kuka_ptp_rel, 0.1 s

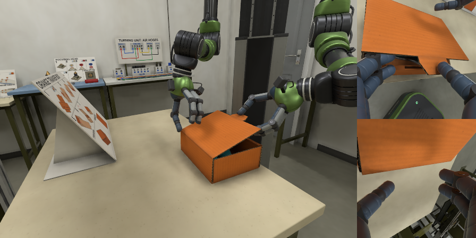R joints -4 2 92 -15 -85 -49, 569 -171 898, 51 33 -79, 35 76 54, 62, tips 0 -40 146, 12 39 147, -12 39 147. L joints -2 11 62 74 -103 26, 503 -4 899, 20 -77 -61, -74 -53 42, 59, tips 0 39 146, 12 -37 146, -12 -37 147. Torso joints 758. Base. Camera 1025 11 1086, -86 -39 -34, -40 92 -5

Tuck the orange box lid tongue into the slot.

R: PTP_REL {A1 -0.72, A2 1.27, A3 -2.05, A4 -0.43, A5 1.93, A6 -3.04}
R: GRIP(62.4)
L: GRIP(58.3)
